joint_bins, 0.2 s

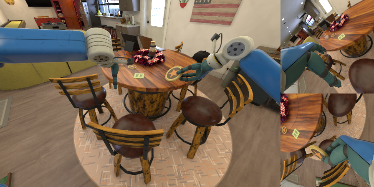R joints 55 64 -26 102 91 -81 137, 607 -161 276, 27 90 -34, 27 -41 -87, 4, tips 15 35 124, 20 55 125, 4 55 125. L joints 105 69 -84 118 68 -80 87, 569 151 267, 15 3 -99, -97 -20 -15, 96, tips 15 18 120, 21 -111 122, 4 -111 123. Torso joints 655. Base. Head 3 39. Camera 130 11 529, 78 4 -63, 5 -100 0

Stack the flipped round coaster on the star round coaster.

127 129 129 129 129 128 128 0 127 127 129 128 128 128 128 128 128 129 128 128 129 128 127 129 255 128 128 128 128 128 128 128 128 128 128 126 180 110 128 128
